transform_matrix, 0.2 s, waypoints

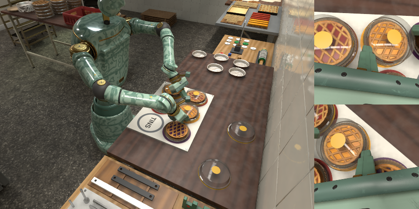R 721 -228 53, 39 53 -76, 82 -58 1, 0. L 671 -91 56, 62 -16 -76, -25 -97 0, 0. Base. Camera 904 -953 790, -33 68 -66, 90 44 0
right matrix: 0.430 0.816 0.386 0.721 0.623 -0.578 0.527 -0.228 0.653 0.014 -0.757 0.053; gripper: 0.000
left matrix: 0.740 -0.252 0.624 0.671 -0.193 -0.968 -0.162 -0.091 0.645 0.000 -0.764 0.056; gripper: 0.000
base: 0.000 0.000 0.000

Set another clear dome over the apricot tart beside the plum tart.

right matrix: 0.428 0.820 0.381 0.721 0.624 -0.573 0.532 -0.228 0.654 0.009 -0.756 0.051
left matrix: 0.739 -0.257 0.623 0.670 -0.195 -0.966 -0.167 -0.090 0.645 0.002 -0.765 0.053
